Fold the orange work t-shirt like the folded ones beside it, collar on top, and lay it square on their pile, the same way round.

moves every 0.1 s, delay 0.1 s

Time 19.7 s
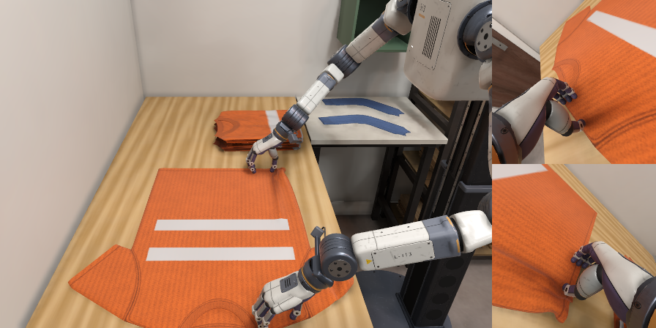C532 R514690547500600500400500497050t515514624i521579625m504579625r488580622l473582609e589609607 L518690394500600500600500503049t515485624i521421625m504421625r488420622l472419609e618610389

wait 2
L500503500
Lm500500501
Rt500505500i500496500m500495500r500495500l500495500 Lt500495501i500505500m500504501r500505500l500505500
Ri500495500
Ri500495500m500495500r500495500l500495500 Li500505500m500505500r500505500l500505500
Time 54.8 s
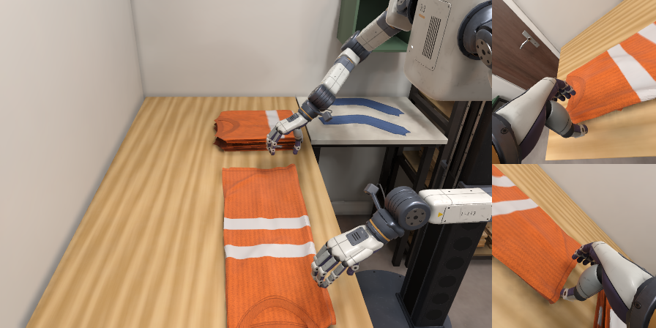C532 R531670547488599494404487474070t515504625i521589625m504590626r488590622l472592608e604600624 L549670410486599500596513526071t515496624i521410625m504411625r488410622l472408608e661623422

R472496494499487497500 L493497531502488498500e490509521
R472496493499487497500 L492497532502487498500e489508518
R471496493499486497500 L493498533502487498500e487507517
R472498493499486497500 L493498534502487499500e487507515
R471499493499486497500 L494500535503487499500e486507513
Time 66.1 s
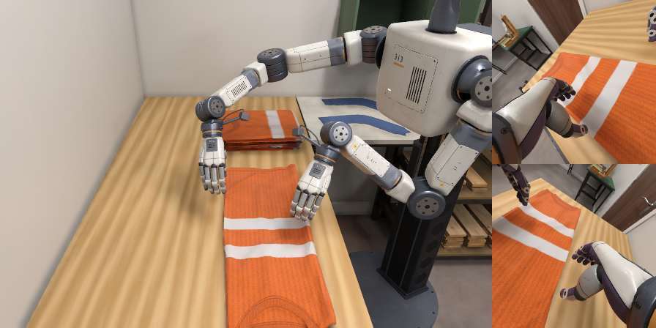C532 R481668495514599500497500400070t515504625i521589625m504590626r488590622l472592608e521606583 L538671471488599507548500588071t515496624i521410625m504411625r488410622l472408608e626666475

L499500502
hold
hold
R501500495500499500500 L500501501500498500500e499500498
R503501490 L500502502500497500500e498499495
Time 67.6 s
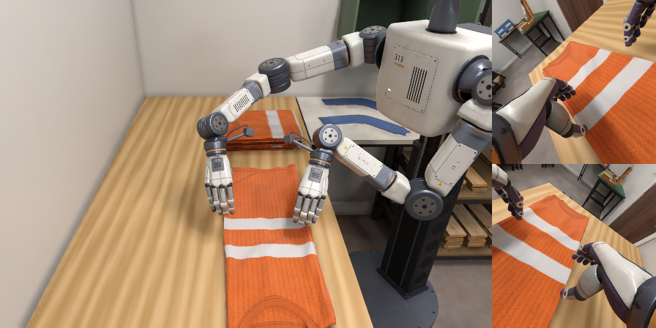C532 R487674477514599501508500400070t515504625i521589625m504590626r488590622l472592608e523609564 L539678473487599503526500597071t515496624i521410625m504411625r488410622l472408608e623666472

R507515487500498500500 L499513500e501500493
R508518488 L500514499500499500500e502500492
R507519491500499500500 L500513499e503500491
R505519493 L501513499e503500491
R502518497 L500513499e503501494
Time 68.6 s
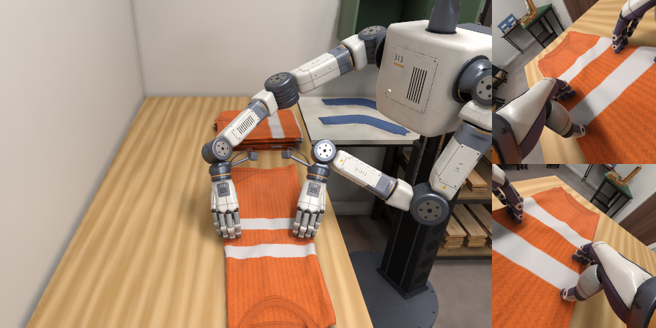C532 R491689471514599501511500401070t515504625i521589625m504589626r488590622l472592608e528617553 L538689473486599503523501597071t515496624i521410625m504411625r488410622l472408608e626666468

hold
Rm500500499 Lm500499501r499500499
hold
R500503501500499500500
R500503501498499500500m500500501 L500503500499500499500
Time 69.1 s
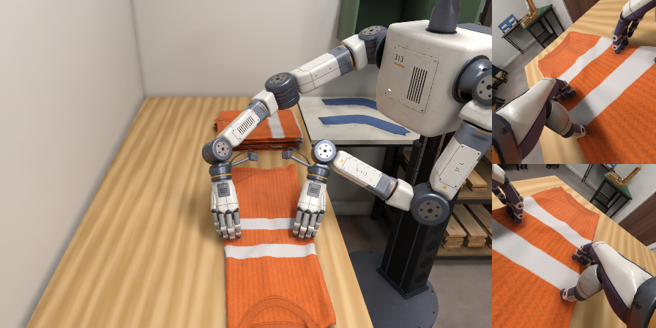C532 R491689471514599501511499401070t515504625i521589625m504590624r488590622l472592608e528618553 L538689472486599502523501597071t515497624i521410625m504411625r487410621l472408608e626666468

R499502501497500500500t500504500i500495500m500495501r500496500l500492501 L500503500498500499500t500494500i500505500m500505500r500506501l500505501
hold
Ri500495500m500495500r500495500l500494500 Lt500494500i500505500r500506500l500506500
Rt499504500i500495500m500495500r500495500l500495500 L500503499500500500500t500494500i500505500m500505500r500505500l500505500
Ri500495500m500495500r500495500l500495500 Lt500494500i500505500m500505500r500505500l500505500
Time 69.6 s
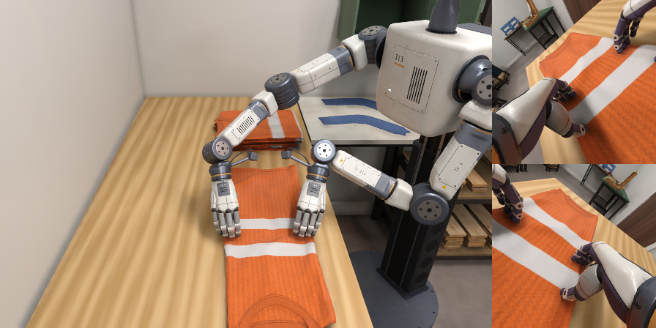C532 R491689471513599498511497401064t516505625i521584625m504585625r488586622l472583609e528618555 L538689473487599501523503597063t516494624i521416625m504415625r487416622l472415609e625666468

Rt499504500i500495500m500495500r500495500l500494500 Lt499494500i500505500m500505500r500505500l500505500
Rt500504500i500495500m500495500r500495500l500495500 Lt499494500i500505500m500505500r500505500l500505500
Rt500505500i500495500m500495500r500495500l500495500 Lt499494500i500505500m500505500r500505500l500505500
Ri500495500m500495500r500495500l500495500 Lt500494500i500505500m500505500r500505500l500505500
Rt500505500i500495500m500495500r500495500l500495500 Lt500494500i500505500m500505500r500505500l500505500
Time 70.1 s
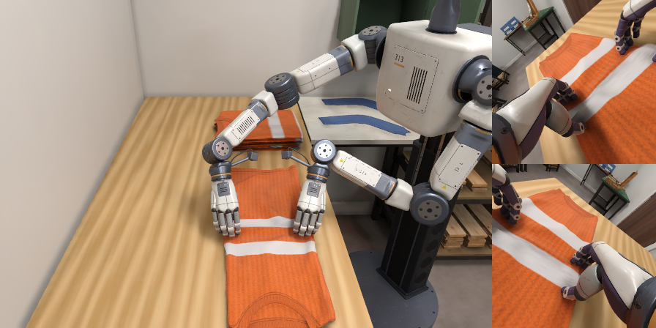C532 R491689471513599498511497401054t515508624i521576626m504579625r488578622l472574609e528618555 L538689472486599501523503597051t515489624i521424625m504422625r487423622l472423609e625666468

Rt500505500i500495500m500495500r500495500l500495500 Li500505500m500505500r500505500l500505500
Rt500506500i500495500m500495500r500495500l500495500 Lt500494500i500505500m499505500r500505500l500505500
Rt500506500i500495500m500495500r500495500l500495500 Lt499500500i500505500m499504500r500505500l500505500
Rt499506500i500494500m500495500r500495500l500495500 Li500505500m500504500r500505500l500505500
R500503500t499506500i500494500m500495500r500494500l500495500 Lt500501500i500505500m500504500r500505500l501505500
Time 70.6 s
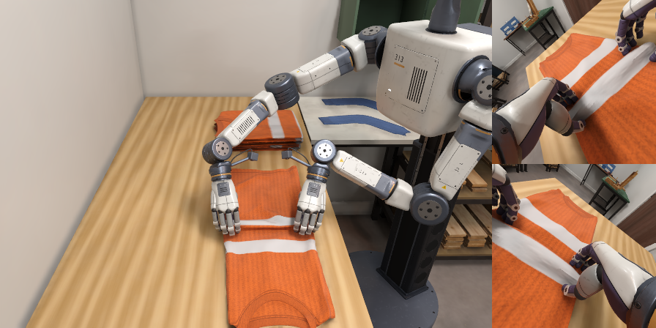C532 R491689471513599498511497401040t516514625i521567626m504572625r488569622l472566609e528618554 L538689472486599501523503597041t515486624i521432625m504428625r487430622l472432609e625666468

Rt499507500i500494500m500495500r500494500l500495500 Li500505500m500504500r500505500l501505500
Rt500507500i500494500m500495500r500494500l500495500 Li500506500m500504500r500506500l500505500
Rt500507500i500494500m500495500r500494500l500495500 Li500506500m500504500r500506500l500505500
Rt500508500i500494500m500495500r500494500l500495500 Li500506499m500504500r500506500l500505500
Rt500508500i500494500m500495500r500494500l500495500 Li500506499m500504500r500506500l500505500
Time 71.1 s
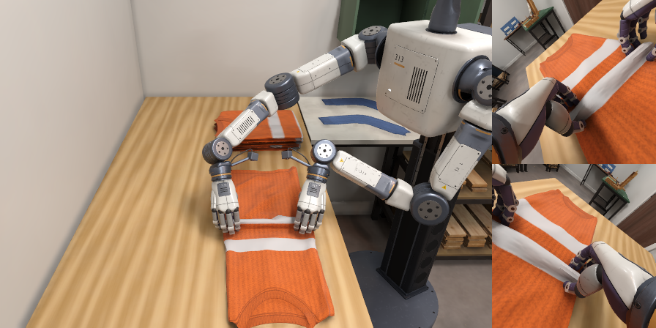C532 R491689471513599498511497401028t515520625i521559626m504566625r488560622l472558609e528618554 L538689472486599501523503597035t515486624i521439626m504434625r487437622l472439609e625666468

Rt500509500i500493500m500495500r500494500l501495500 Li500505500m500504500r500506500l500505500
Rt500509499i500493499m499495500r500494499l501495500 Li500504500m500504500r500506499l500505500
Rt499510499i500492498m499495500r500494499l500495500 Li500505500m500504500r500507499l500505500
Rt499509499m500494500r500494500l500496500 Li500505500m500504501r500506499l500505500
Rt500504500m500494500r500495500 Li500505500m500504501r500506500l500505500
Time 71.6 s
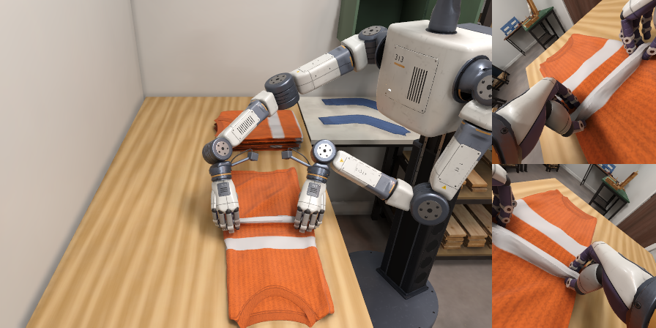C532 R491689471513599498511497401012t515528625i522550626m504559626r488551621l472550609e528618554 L538689472486599501523503597028t516486624i521446626m504440625r487446622l472447609e625666468

Rt500503499m500494500 Li500506499m500504500r500505500
Rm500494499 Lm500505500r501505500
Rm500493499 Lm500505500
Rt500513497i499496498m500497498 Lm500505500
Rt502529490i498487494m501494496 Lm500505500
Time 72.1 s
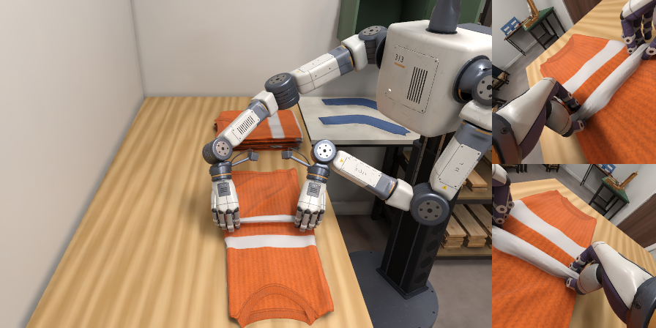C532 R491689471513599498512496401007t515528625i521549625m504552626r488547622l473549609e528618554 L538689472486599500523503597022t516487624i521453625m504447625r488453622l472451609e625666468

Rt505542481i497480490m501490494 Lm500505500
Rt506544477i496477488m501490494 Lm500505500
Lt501475497i499508497m500504498
Rt506543477i496476487m501489494 Lt503459489i498516492m500507495
Ri496475487m500488494 Lt504450481i497521488m501511493
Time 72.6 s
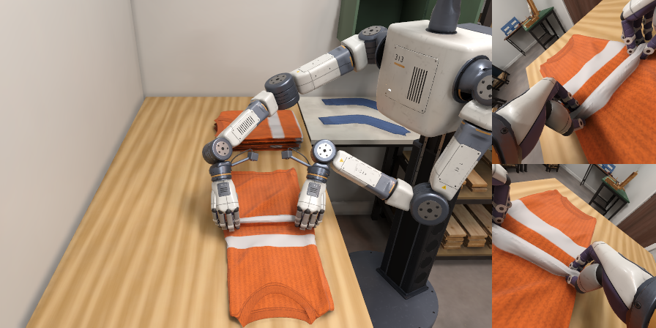C532 R491689471513599498511497401003t515533624i522550626m505552625r487548622l473549609e528618555 L538689472486599500523503597009t516478624i521455624m504452625r488453622l472451609e625666468

Lt504457481m501511495
Rt506543477
Rt506544476i496475486m504488494 Lt504457480m501511495
Lm501511494
Rm502487494
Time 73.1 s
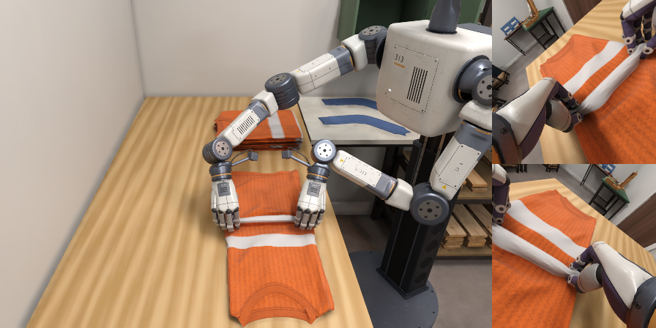C532 R491689471513599498511496401002t515533624i522550625m506552625r487548622l473549609e528618555 L538689472486599501523503597004t516472624i521453624m505454625r488453622l472451609e625666468

Lt504457479
hold
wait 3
Le500499496
Le494495480
L500504500e487489464
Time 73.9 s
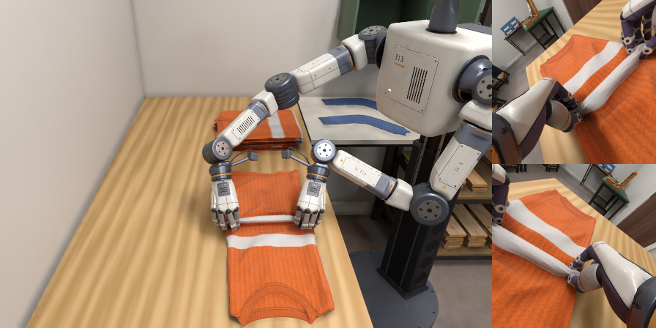C532 R491689471513599498511496401002t516533624i522550625m509552625r487548622l473549609e528618555 L538689473486599501523503597004t516472624i521453625m503454625r488453622l472451609e625666467

Le482484456
Le479480457
Le478477459
Le478475463
Le477472467
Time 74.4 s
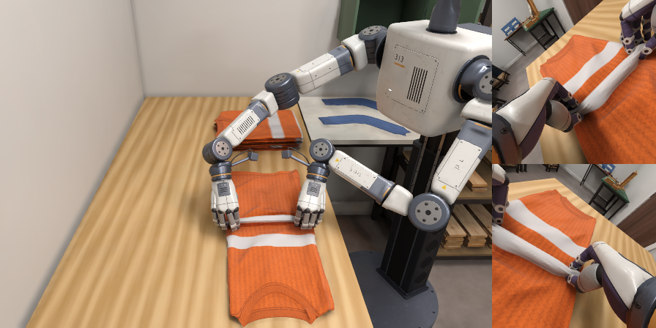C532 R491689471513599498511496401002t516533624i522550625m509552625r487548622l473549609e528618554 L538689473486599500523503597004t516472624i521453625m503454625r488453622l472451609e616658448

Le477469470
Le476467473
Le475465477
Le475463480
Le474461484
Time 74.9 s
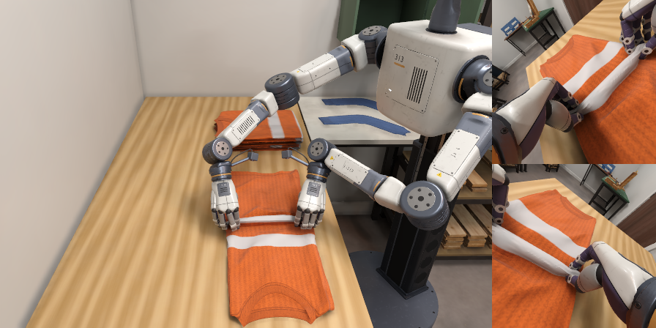C532 R491689471513599498511496401002t516533624i522550625m509552625r487548622l473549609e528618555 L538689473486599500523503597004t516472624i521453625m503454625r488453622l472451609e604642434

Le474459488
Le474458492
Le474456497
Le474455501
Le474454506
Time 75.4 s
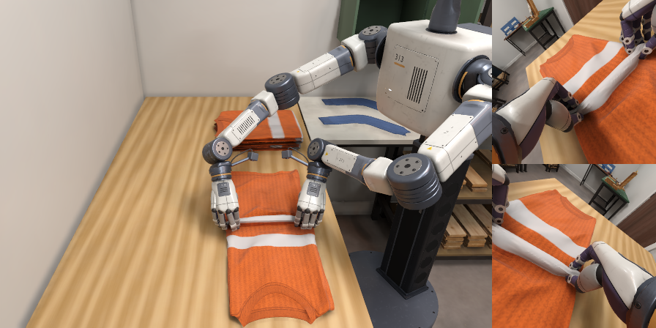C532 R491689471513599498511496401002t516533624i522550625m509552625r487548622l473549609e528618554 L538689473486599500523503597004t516472624i521453625m503454625r488453622l472451609e591621429

R500502501 L500502499e477458509
R500498501 L501498499t504457479e488475505
R499493500 L501494499e498491499
R499488500 L501489499e501495496
R500483500 L501484500
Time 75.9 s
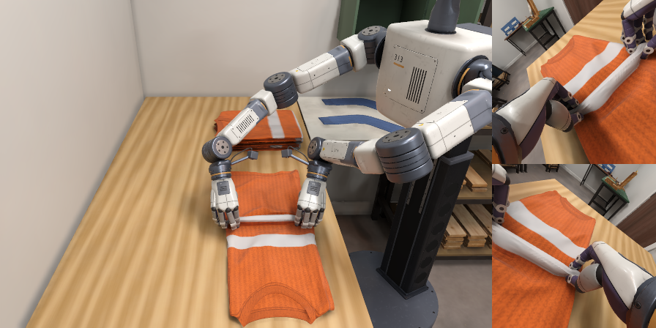C532 R491688471514599498511497401002t516533624i522550625m509552625r487548622l473549609e527618556 L538688472487599501523503597004t516472624i521453625m503454625r488453622l472451609e583606430

R500480500501500500500 L501480500t504457479
R499479500 L500479500
R499479500 L500479500
R499478500 L500478500
R500477500e495487506 L500477500e499485497
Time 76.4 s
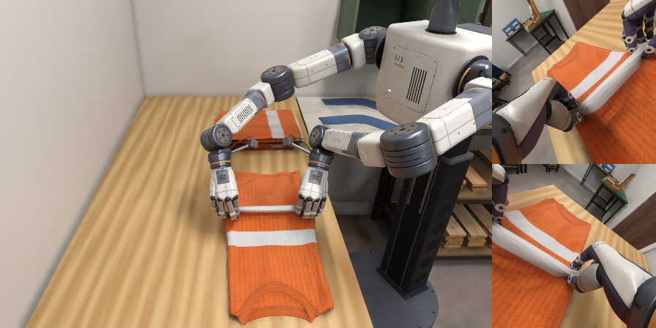C532 R490678471513599499511498401002t516533624i522550625m509552625r487548622l473549609e525613559 L539678472487599501523503597003t516471624i521452625m503453625r488453622l472451609e583601428

R500477500499500500500e495486506 L500477500e498484497
R499478500 L500479500499500500500
R500480500 L500481500
R500482500 L500482500
R500484501 L500483500
